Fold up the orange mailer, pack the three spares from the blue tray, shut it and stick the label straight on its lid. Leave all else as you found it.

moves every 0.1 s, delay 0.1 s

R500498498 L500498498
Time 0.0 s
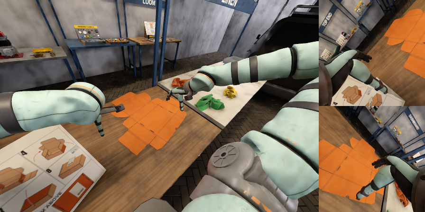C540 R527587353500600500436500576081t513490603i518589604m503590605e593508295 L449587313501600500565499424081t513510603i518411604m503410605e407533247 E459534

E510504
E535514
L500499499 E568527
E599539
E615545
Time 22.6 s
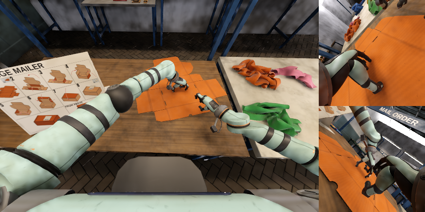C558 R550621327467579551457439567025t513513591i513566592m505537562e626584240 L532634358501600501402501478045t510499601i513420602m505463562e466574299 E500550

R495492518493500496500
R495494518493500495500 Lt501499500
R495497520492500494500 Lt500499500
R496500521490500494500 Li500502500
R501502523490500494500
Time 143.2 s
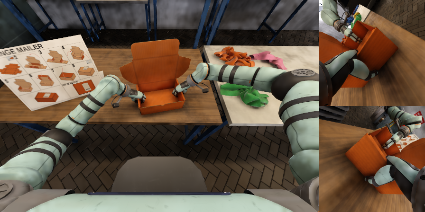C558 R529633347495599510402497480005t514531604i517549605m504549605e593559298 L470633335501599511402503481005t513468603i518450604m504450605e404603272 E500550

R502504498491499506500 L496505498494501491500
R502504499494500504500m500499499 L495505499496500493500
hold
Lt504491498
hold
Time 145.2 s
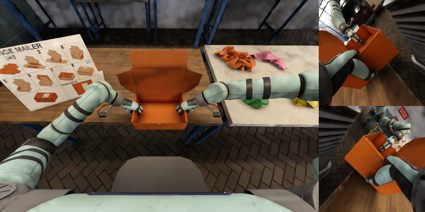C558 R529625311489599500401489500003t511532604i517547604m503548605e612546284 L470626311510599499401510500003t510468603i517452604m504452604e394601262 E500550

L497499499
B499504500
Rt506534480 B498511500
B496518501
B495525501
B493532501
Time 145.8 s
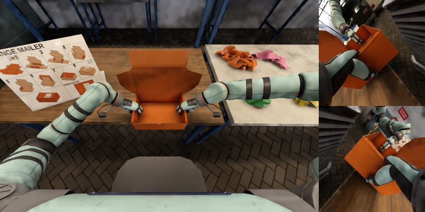C558 R528626311488599500401488500003t511532604i517547605m503548605e610546284 L469626311510599499401510500003t510468603i517452604m504452604e392601262 E500550

B492539501
B491545501
Lt506468482 B489551501
B488556501
B488560501
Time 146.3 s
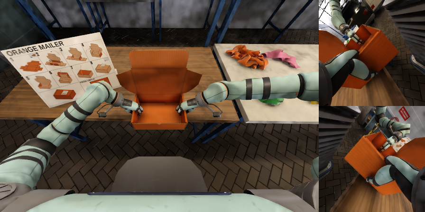C558 R529626311488599500401488500003t511532604i517547605m503548605e611546284 L469626311510599499401510500003t510468603i517452604m504452604e393601262 E500550

B487563501
B486567501
B486568501
B486569502
B485570502
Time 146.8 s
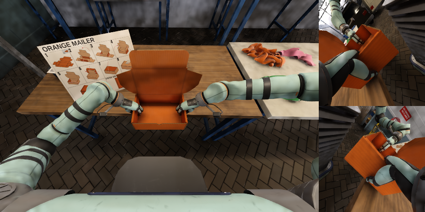C558 R529625311488599500401488500003t511532604i517547605m503548605e612546284 L470626311511599499401511500003t510468603i517452604m504452604e394601262 E500550

B485569501
B486567501
B486565502
B487563502
B488559501
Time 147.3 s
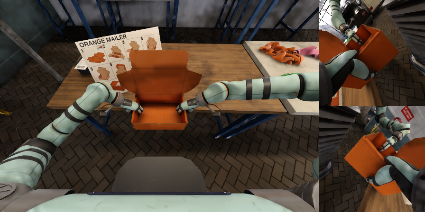C558 R529625311488599500401488500003t511532604i517547605m503548605e612546284 L470626311511599499401511500003t510468603i517452604m504452604e394601262 E500550

B489554501
Rt505533481 B490549501
R504499499500500503500 Lt505468482 B491543501
R504499499 B492537501
B493530500
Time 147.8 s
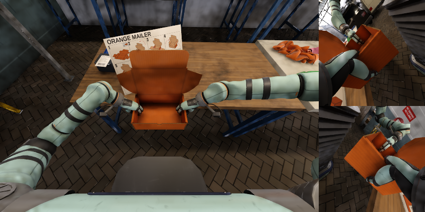C558 R529625311489599500401489500003t510532604i517547604m503548605e613546285 L470626311511599499401511500003t510468603i517452604m504452604e395601262 E500550

B495523500
B497516500
B499509500
B500504500
B499505500
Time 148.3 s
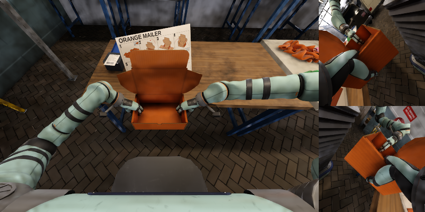C558 R530625311489599500401489500003t510532604i517547605m503548605e613546285 L470626311511599499401511500003t510468603i517452604m504452604e395601263 E500550

B499511500
B499519500
Lt505469482m500512493 B498525500
B497531499
B497537499
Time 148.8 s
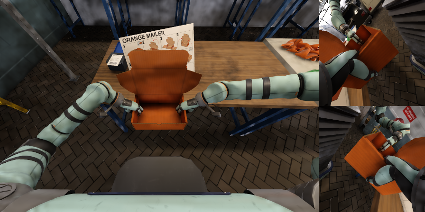C558 R528626311488599500401488500003t510532604i517547605m503548605e611546285 L469626311510599499401510500003t510468603i517452604m503452604e393601262 E500550

B497543500
B497548500
B497552499
B496557499
B495561499
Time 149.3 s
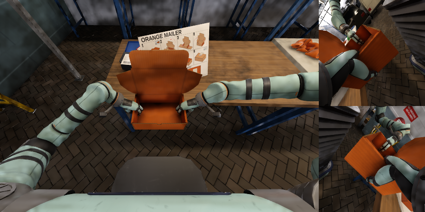C558 R529626311488599500401488500003t510532604i517547605m503548605e611546284 L469626311510599499401510500003t509468603i517452604m502452604e393601262 E500550

B495564499
B495567499
B495569499
B495571499
B495572499
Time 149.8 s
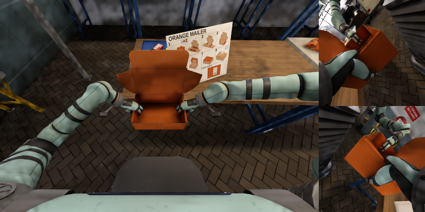C558 R529626311488599500401488500003t510532604i517547605m503548605e611546285 L470626311511599499401511500003t509468603i517452604m502452604e394601262 E500550

B495573499
Lt504469482 B495572499
B495571499
B495570499
B495568499
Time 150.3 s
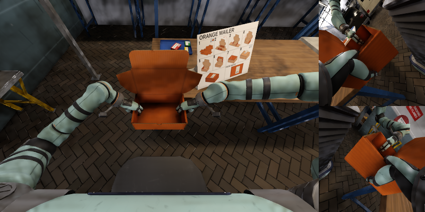C558 R529625311488599500401488500003t510532604i517547605m503548605e612546284 L470626311511599499401511500003t509468603i517452604m502452604e394601262 E500550

B495565499
B495562499
B496559500
B496555500
B496550499
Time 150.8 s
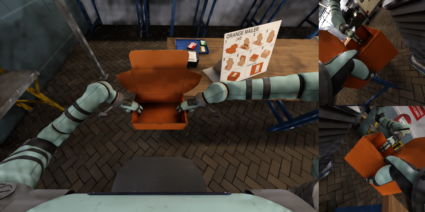C558 R529625311489599500401489500003t510532604i517547605m503548605e612546285 L470626311511599499401511500003t509468603i517452604m502452604e394601262 E500550

B497545499
Lm502513493 B497540499
B497534500
B498528500
B499522500
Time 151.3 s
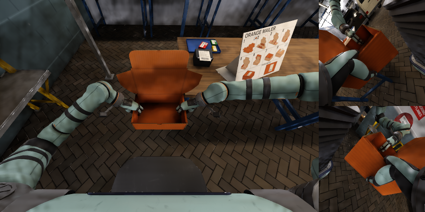C558 R529625311489599500401489500003t510532604i517547605m503548605e613546284 L470626311511599499401511500003t509468603i517452604m501452604e395601262 E500550

B499516499
B499509500
Lt504469483m504513492
hold
hold
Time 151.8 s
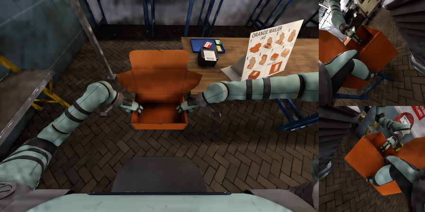C558 R530625311489599500401489500003t510532604i517547605m503548605e613546284 L470626311511599499401511500003t509468603i517452604m501452604e395601262 E500550

hold
hold
R499498499500500500500 L499499499500500500500
B501501498
B503505493
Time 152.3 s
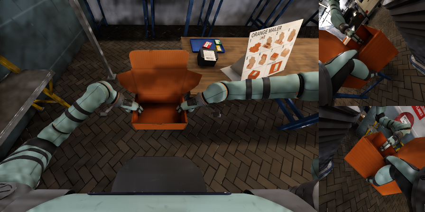C558 R529626311490599500401490500003t510531604i517547604m503548605e611545285 L470627311509600499400509500003t509468603i517452604m505452604e394601263 E500550

B506509486
B509513479
B511518472
B514522466
B517526460
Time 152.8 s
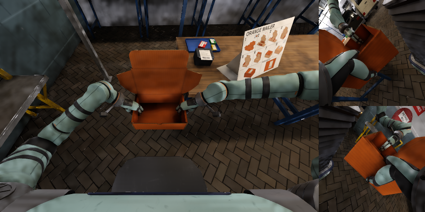C558 R529626311490599500401490500003t510531604i517547604m503548605e610545285 L470627311509600499400509500003t509468603i517452604m505452604e394601263 E500550

B520529454
B523533449
B525536444
B527539438
B529541433
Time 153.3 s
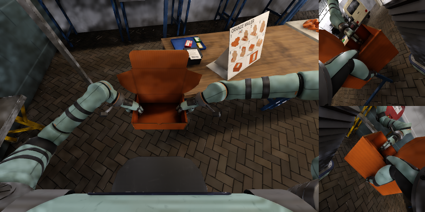C558 R529626311490599500401490500003t510531604i517547604m503548605e611545285 L470627311509600499400509500003t509468603i517452604m505452604e394601263 E500550

B531544430
B533546427
B535548423
B536549421
B537550419
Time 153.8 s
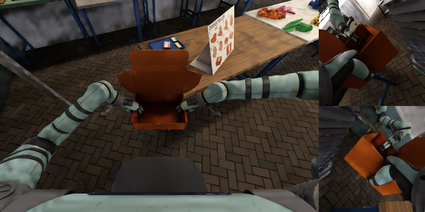C558 R529626311490599500401490500003t510531604i517547604m503548605e611545286 L470627311509600499400509500003t509468603i517452604m505452604e394601264 E500550

B537551417
Lt505469483m499512493 B537551417
B538552417
B538552416
B538551417
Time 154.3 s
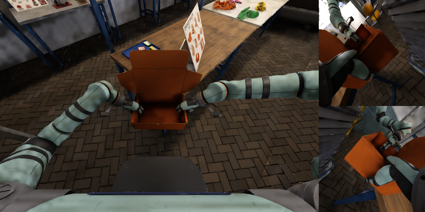C558 R529626311490599500401490500003t510531604i517547604m503548605e611545286 L470627311509600499400509500003t509468603i517452604m502452604e394601264 E500550

B537550419
B536549421
B535548423
B533546426
B531544429
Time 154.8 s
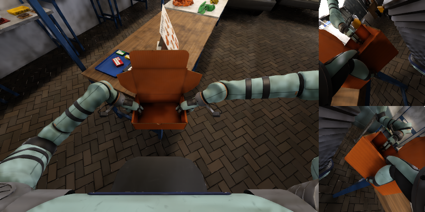C558 R529626311490599500401490500003t510531604i517547604m503548605e611545284 L470627311509600498400509500003t509468603i517453604m501452604e393601268 E500550

B530542433
B528540438
B525536443
B523533447
B521530453
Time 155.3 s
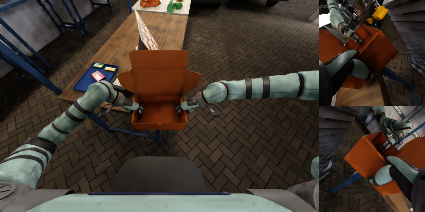C558 R529626311490599500401490500003t510531604i517547604m503548605e612545285 L470627311509600498400509500003t509468603i517453604m501452604e395601263 E500550

B518526459
B515522465
B512518471
B509515477
B506510484
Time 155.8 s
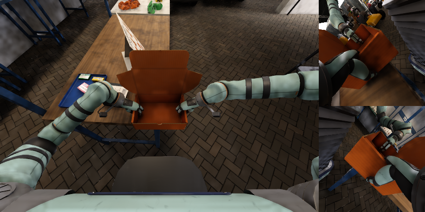C558 R529626311490599500401490500003t510531604i517547604m503548605e612545285 L470627310509600498400509500003t509468603i517453604m501452604e395601263 E500550

R501498498 Lt504469483m503513493 B504505491
hold
hold
hold
hold
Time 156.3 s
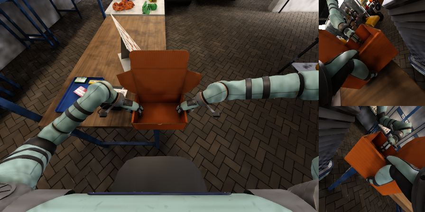C558 R529626311490599500401490500003t510531604i517547604m503548605e611545285 L470627311509600498400509500003t509468603i517453604m501452604e394601263 E500550

hold
R490503501500500500500 L490503501500500500500
R483508502 L483508501
R483509501 L483509501
R488508500 L488508501t503472485i500517491m503512493
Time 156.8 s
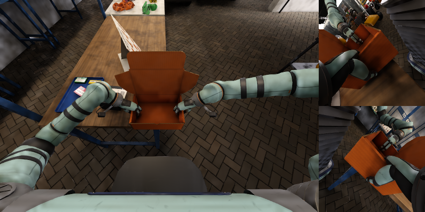C558 R525628312491600500400491500003t510532604i517547604m503548605e607546288 L466629311508600498400508500003t508468603i517453604m501452604e393601261 E500550

R494508499 L494508500t504469483i500519490m503513493
R499507498t503526487i500483491m501491495 L499507499t502476488i500515493m503511494
R500504498t501509497i500494498m501497499 L500504499t500491497i500505498m501504498
R500500499t500499500i500501500m500501500 Lt501500500i500499500m500499500
Rt501499500 Lt500501500i499498500m499498500
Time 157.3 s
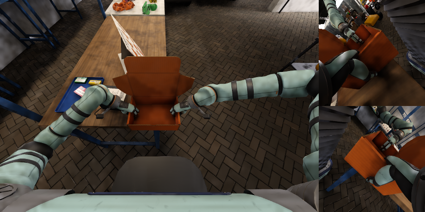C558 R522632312490600500400490500004t509531604i516547604m503548605e604549291 L463633312508600499400508500004t508469603i517453604m502452604e392602259 E500550

Rt501499500i500502500m499502500 Lt500501500i500498500m499498500
Rt501499500i500502500m500502500 Lt500501499i500498500m499498500
Rt501494500i500506500m500506500 Lt501506500i500494501m499494501
Rt502488499i500511500m500510500 Lt503512500i500490501m501491501
Rt502491500i501509500m500508500 Lt504510501
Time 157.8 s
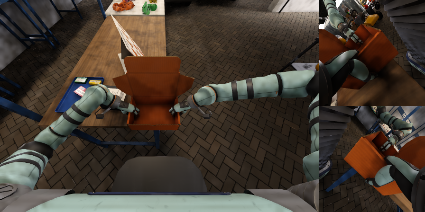C558 R522632312490600500400490500012t510527604i517551605m503551605e604549291 L463633312508600499400508500012t508473603i517449604m500448604e392602259 E500550

Ri501505500 Lt503505501m502495501
Rm501502500 Li501498500m502498500
Rt501500500
R501499499 L499498499t501501500i501498500m501497500
R501489499 L499487499t501507500i500493500m501492500
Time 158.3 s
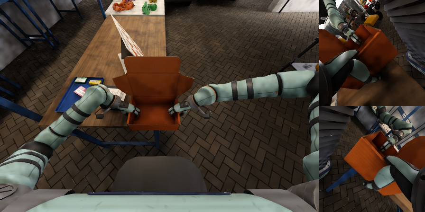C558 R522632312490599500401490500029t512518604i518560605m503560605e604549291 L463633312508600499400508500029t512482605i518440605m503441605e392602259 E500550

R500477499 L499472500t501513500i500487500m500487500
R500467499 L499458499t500517500i500484500m500484500e492482513
R502462499 L496453498500499499500t500515500i500486500m500486500
R507460497500502500500 L488455495500493500500
R513461494500504501500 L478461492500488500500
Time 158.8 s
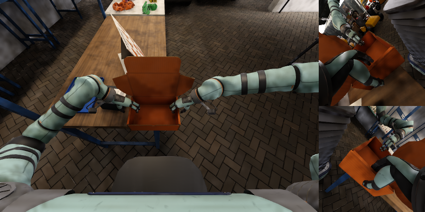C558 R523619312490599500401490500029t513518604i518560605m504560605e607541288 L462617311509600499400509499062t513498605i518423605m503423605e388594263 E500550

R524469489500508501500 L472471490500485500500
R533478486500513502500 L468481491500482500500e477486470
R538484484500515502500 L464488497500481500500
R537487485500514502500 L460492505500482501500
R523492491499508501500 L457496516500483502500
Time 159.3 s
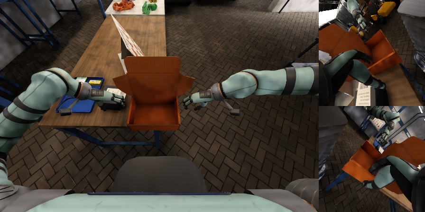C558 R537604307487599503403487518029t513518604i518560605m504560605e621530270 L447603309509600502405509470070t513502605i518420605m503419605e375583251 E500550

R508497497 L456500524499484502500e494494489
L455503530499485501500e498498496
L455504531499486502500e499498501
L456503530499486502500
L457503529500486502500
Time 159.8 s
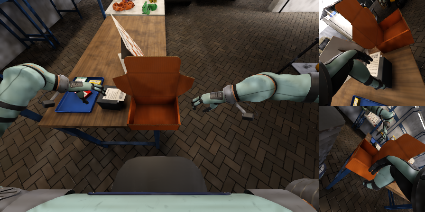C558 R543602305487599503404486525029t513518604i518560605m504560605e625529262 L423603322506600502418506444070t513502605i518420605m503419605e371579245 E500550

L457503529500486503500
L457503530499486503500
L456504531499486502500
L456504531499486502500
L457506530499486502500
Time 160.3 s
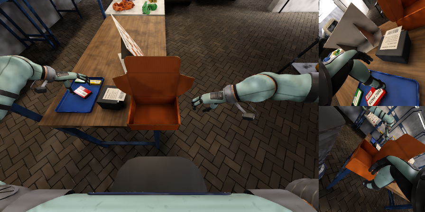C558 R543602305487599503404486525029t513518604i518560605m504560605e625529262 L399605339503600501435503424070t513502605i518420605m503419605e372577251 E500550

L460510528500486502500
L471520520500490502500
L483528511500494502500
L492524505
L497513502
